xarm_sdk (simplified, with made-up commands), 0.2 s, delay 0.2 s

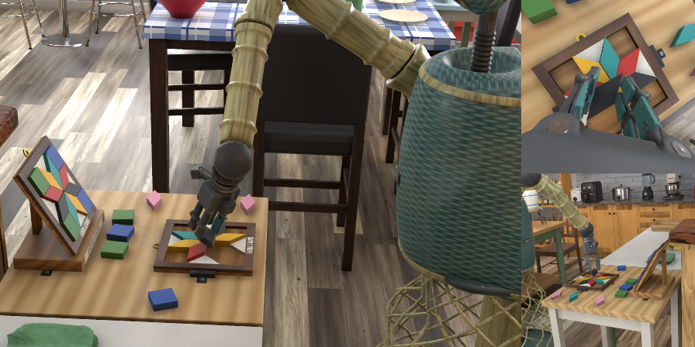R 649 27 80, 31 -32 -90, -72 -69 0, 37. Camera 440 1729 1021, 4 -90 -42, -100 -6 3
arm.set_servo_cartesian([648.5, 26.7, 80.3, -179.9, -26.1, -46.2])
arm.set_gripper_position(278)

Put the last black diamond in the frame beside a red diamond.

arm.set_servo_cartesian([628.4, 46.1, 72.7, -180.1, -25.5, -43.4])
arm.set_gripper_position(204)
